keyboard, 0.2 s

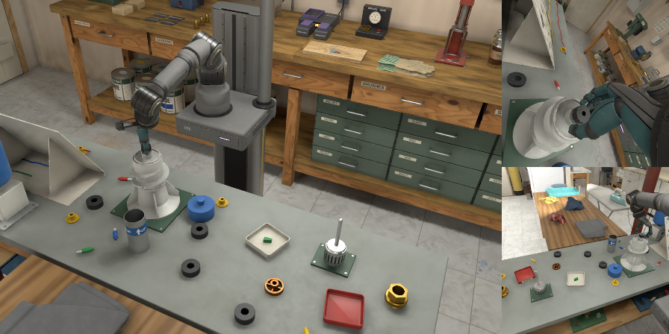R -301 783 1150, 2 100 -9, -29 9 95, 38, tips 13 14 105, 20 65 105, 5 65 105. Base. Camera 1014, 1 60 80, 100 -2 0

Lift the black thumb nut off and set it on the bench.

> e3
